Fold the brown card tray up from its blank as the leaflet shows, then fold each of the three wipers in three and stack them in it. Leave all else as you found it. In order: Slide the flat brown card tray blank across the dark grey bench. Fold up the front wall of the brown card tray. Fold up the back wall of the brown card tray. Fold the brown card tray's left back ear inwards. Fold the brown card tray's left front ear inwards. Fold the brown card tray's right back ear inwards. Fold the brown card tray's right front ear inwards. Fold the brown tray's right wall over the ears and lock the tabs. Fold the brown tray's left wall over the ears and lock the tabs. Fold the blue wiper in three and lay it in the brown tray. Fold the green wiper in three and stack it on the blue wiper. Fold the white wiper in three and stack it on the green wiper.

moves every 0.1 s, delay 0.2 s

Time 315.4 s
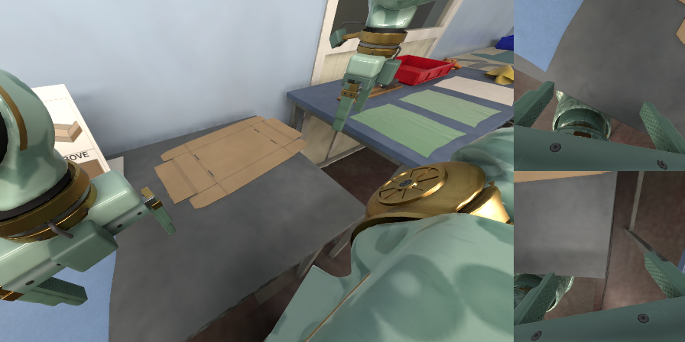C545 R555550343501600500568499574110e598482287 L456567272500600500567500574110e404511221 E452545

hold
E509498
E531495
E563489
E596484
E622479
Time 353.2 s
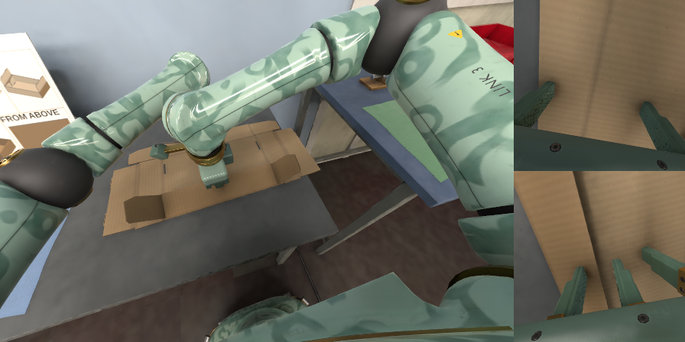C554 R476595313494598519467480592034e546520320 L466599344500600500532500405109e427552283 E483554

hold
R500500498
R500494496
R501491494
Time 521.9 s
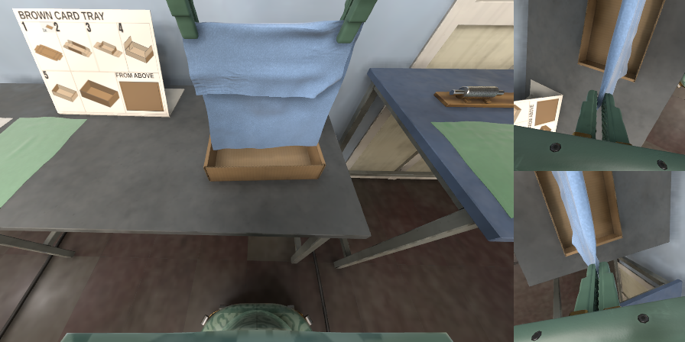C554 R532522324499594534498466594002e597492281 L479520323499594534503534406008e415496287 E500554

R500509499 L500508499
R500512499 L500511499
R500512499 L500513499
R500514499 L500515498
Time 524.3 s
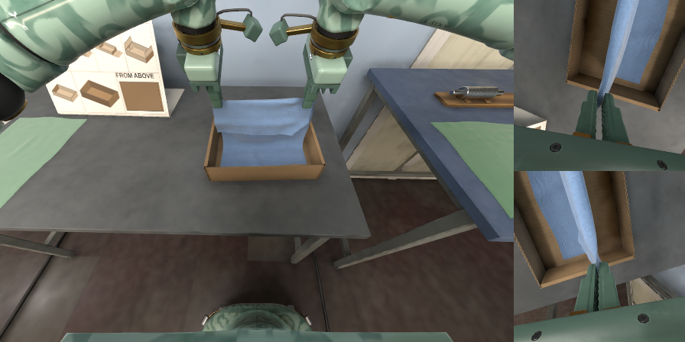C554 R531563344499597522497478597002e593519296 L478560343500597523502523403008e417527299 E500554

R499513512 L500513512499500500500
R499512511499500500500 L500512511499500500500
R499511510499500500500 L500511510499500500500
R500510509499500500500 L500510509499500500500
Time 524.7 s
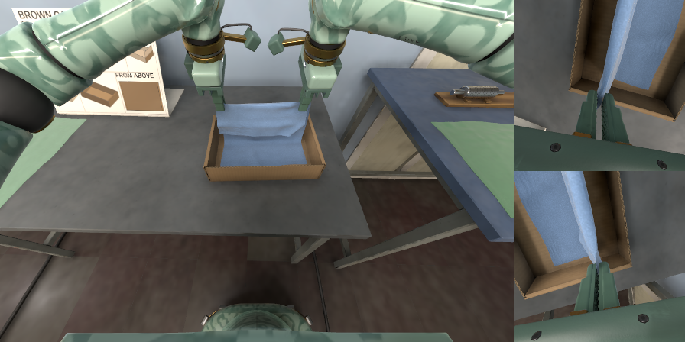C554 R531569350499598520497480598002e590523298 L478566348500598520502520402008e420533301 E500554

R500509509499500500500 L500510508499500500500
R500508508 L500509507499500500500
R499507506499500500500 L499507506
R500504503 L500503503
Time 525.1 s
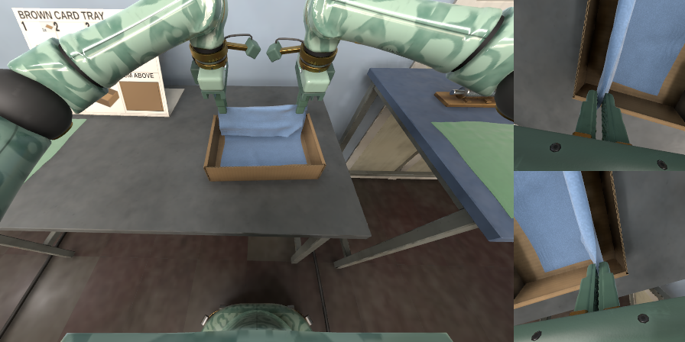C554 R531574354499598518497482598002e587526300 L478571353500598518502518402008e422536302 E500554

L500500501500500500500
L500499499
hold
hold
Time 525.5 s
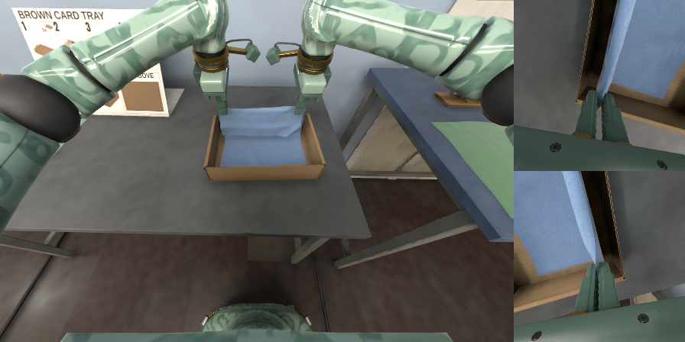C554 R531576356499599517497483599002e586527300 L478573354500599517502517401008e423537302 E500554

hold
hold
hold
R500498499 L501498499
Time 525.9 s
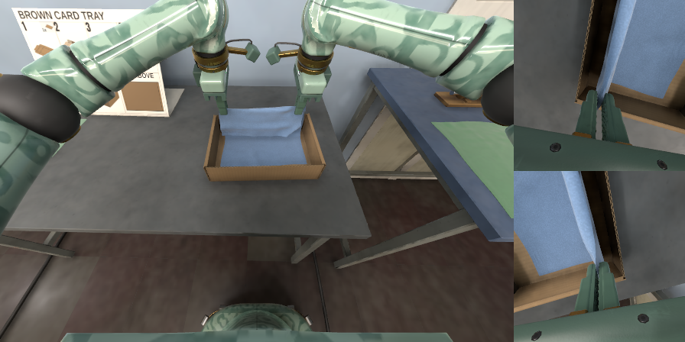C554 R531575356499599517497483599002e586527300 L478573354500599517502517401008e423537302 E500554

hold
hold
hold
hold
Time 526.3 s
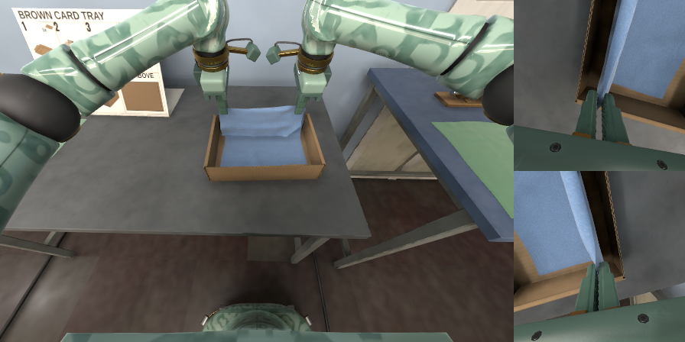C554 R531575356499599517497483599002e586527300 L478572354500599517502517401008e423537302 E500554

hold
R500503498 L500503498
R500506497 L500507497
R500507495 L500508494
R500507492501500500500 L500507491
R501507490 L500507489501500500500
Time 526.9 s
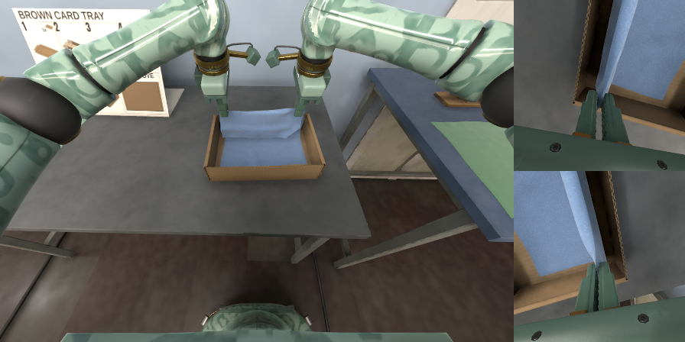C554 R531578355500599517497483599002e587528300 L478575353500599517502517401008e422538301 E500554

R501508489 L500508488
R500508488501500500500 L500509487
R500509488 L500509487501500500500
R501509488 L500509486
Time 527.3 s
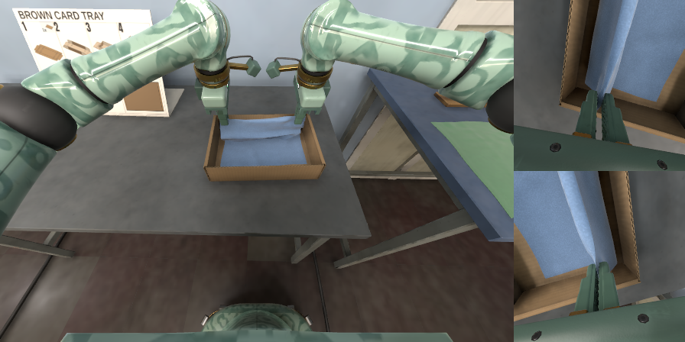C554 R531581350499598519497481598002e591530299 L478579348500598518502518402008e419541300 E500554

R501509487 L500510486
R500510487501500501500 L500511486500500500500
R500510487 L501511486
R501510487 L501511487501500500500
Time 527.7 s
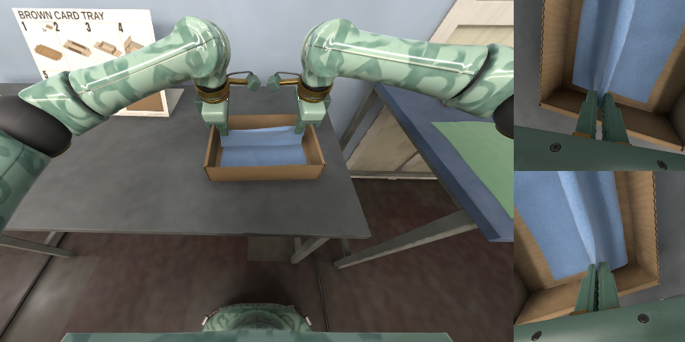C554 R532586345499598520497480598002e594532297 L478584342500598520502520402008e415544299 E500554

R500510488 L500511487
R500511489 L500512487
R501511489 L500511488
R501510489 L500510489
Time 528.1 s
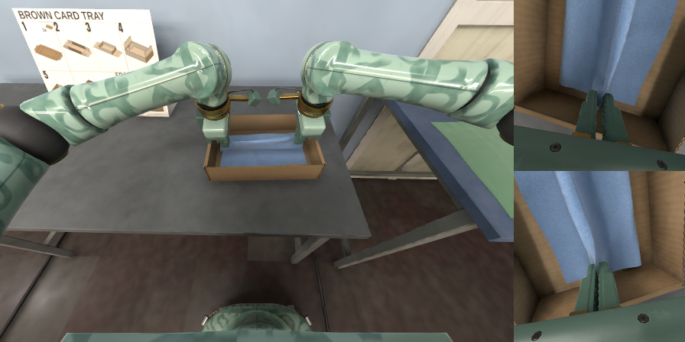C554 R532591340499598520497480598002e597534296 L479589337500598521502521402008e413547298 E500554

R500509490 L500510490
R499508491 L500510490e498510497
R500508492 L501509491
R501507493 L501507493
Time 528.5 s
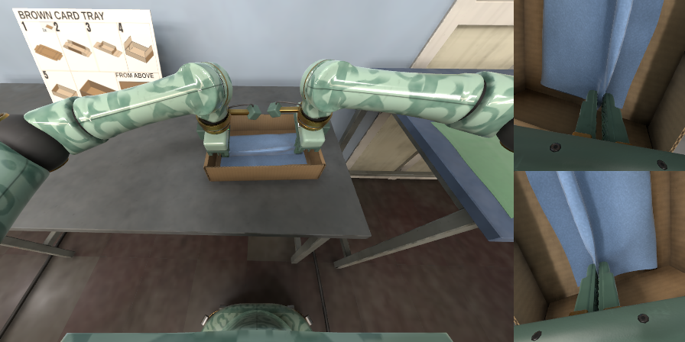C554 R532595335499598520497480598002e598537295 L479594332500598521503521402008e411550297 E500554

R501506495 L500506494
R500504497
hold
hold
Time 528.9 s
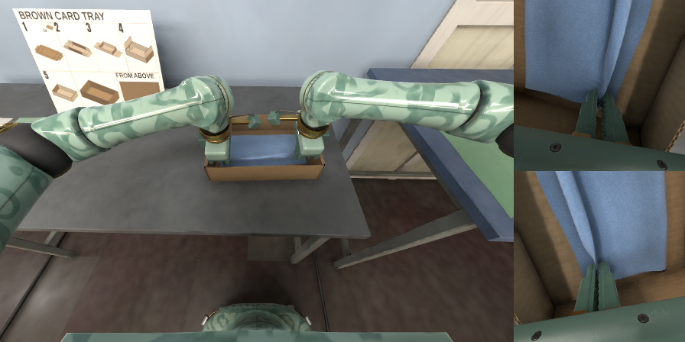C554 R532598333499598520497480598002e599538295 L479597330500598521502521402008e411552296 E500554

hold
hold
hold
R500501500
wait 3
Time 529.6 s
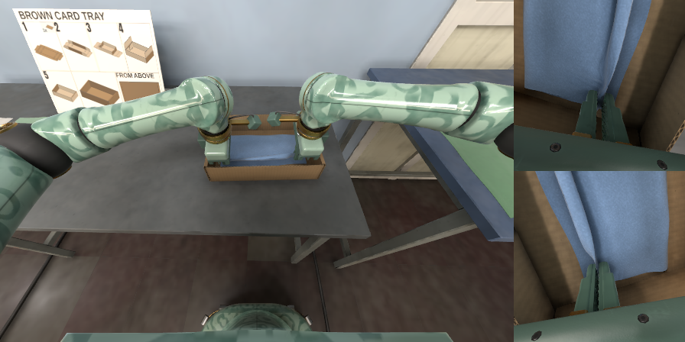C554 R532599334499598520497480598002e599538295 L479597330500598521502521402008e411552296 E500554

R500499498498500499510 L500500498497500500510
R500499496495500499522 L500499496494500500516
R500499495494500500500 L500499495493500500500
R500498494494500500504 L501498494494500500504
R500495494494500500500 L501495494495500500500
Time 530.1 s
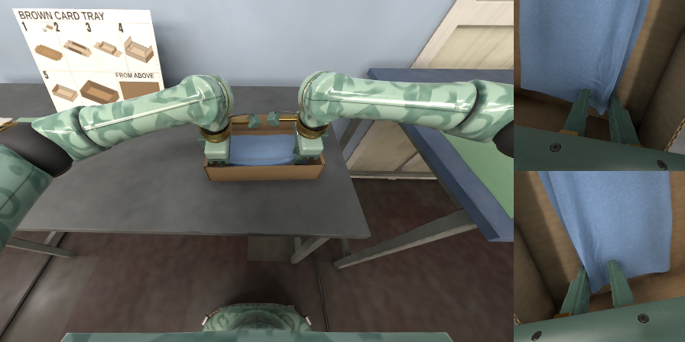C554 R532599332499599515497485599024e598538296 L479597329500599515502515401024e412551297 E500554

R500492494495500500500 L500492494495500500500
R500488495496500500500 L499488494495500500500
R500485496495500499500 L500485495495500500500
R500481499495500499500 L500481500495500500500
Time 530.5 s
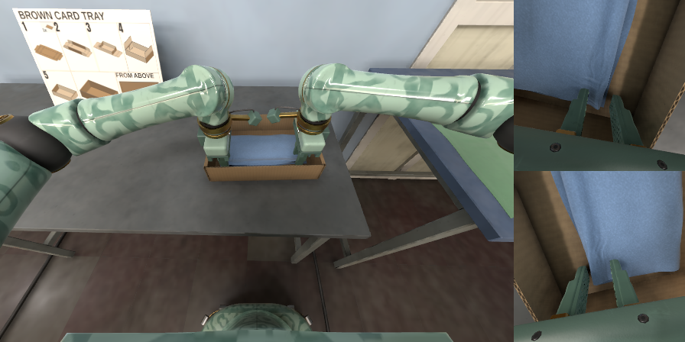C554 R532596330499600507497493600028e597535296 L479595326500600506502506400028e412548298 E500554

R500480502496500500500 L500480503496500499500
R500487503 L500487502
R500495500499500500500 L500495501
hold
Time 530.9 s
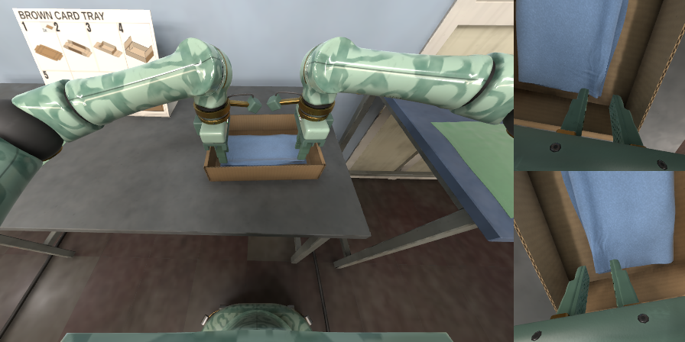C554 R532588330499600500497500600028e595530297 L479587327501600500502500400028e413542298 E500554

hold
R500500500
hold
hold
hold
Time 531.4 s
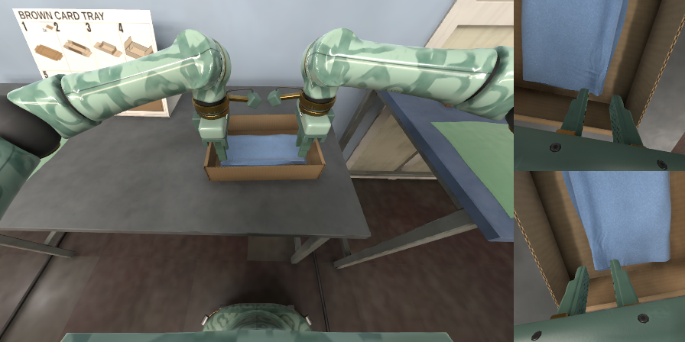C554 R532588330500600500497500600028e595530297 L479586327501600500502500400028e413542299 E500554

R500494498500500500503 L499495498
R500488497500500500506 L499491498500500501505
R500484496 L500487497
R500483495500500500511 L500485496499500500511
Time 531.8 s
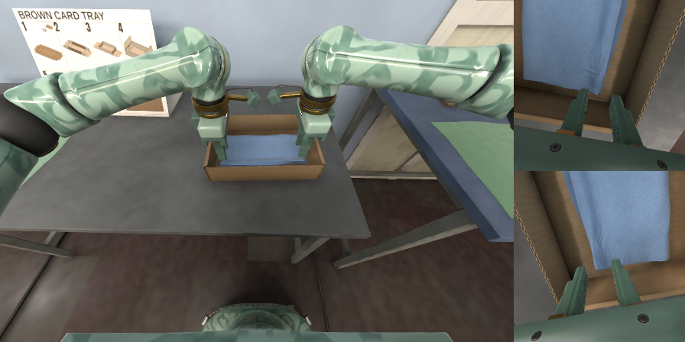C554 R532586330500600500497500600034e596529296 L479585327500600500502500400032e413540299 E500554

R498486490500501500500 L497486494
R495491483500503500510 L495489492500502500511
R494493481500503500500 L493491490500503500500
R494494482500502500507 L492492489500503500508
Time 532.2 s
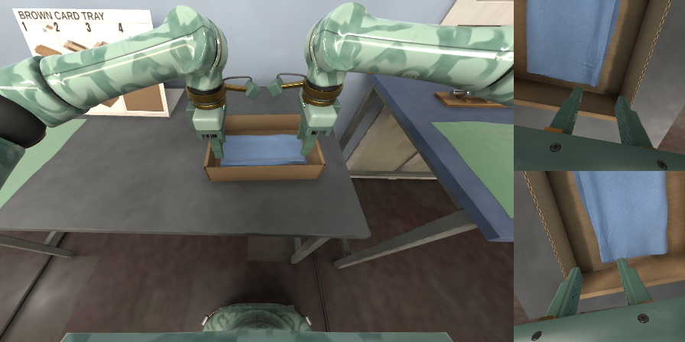C554 R531580326499600500499500600055e596524295 L478579324500600500501500400054e411536298 E500554

R495495484500502500500 L492493490500503500500
R496496487499502500500 L494495492500502500500
R498497493 L497497495500501500500
hold
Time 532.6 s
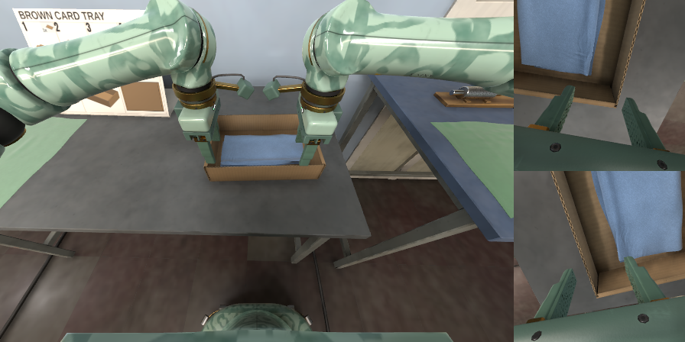C554 R529578319500600500503500600062e596521295 L475576320500600500497500400062e407534296 E500554

hold
hold
B500503500
B500508500
R499499499 B500514500
